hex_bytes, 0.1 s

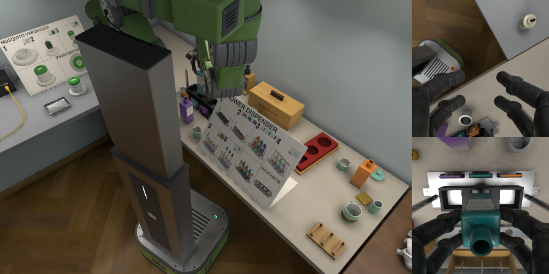R -20 851 1163, 1 100 -1, -66 1 75, 41, tips 18 -28 146, 18 29 146, -18 29 146, -18 -28 146. L -442 796 1159, 0 100 0, -13 0 99, 39, tips 18 28 147, 18 -28 147, -18 -28 147, -18 27 147. Base. Camera 1039, -1 75 66, 100 1 0

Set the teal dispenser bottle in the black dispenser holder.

807801838800800800CB2800800800800800800800800800800800800800800800800800800AE9800800800800800800800800800800800800800800800
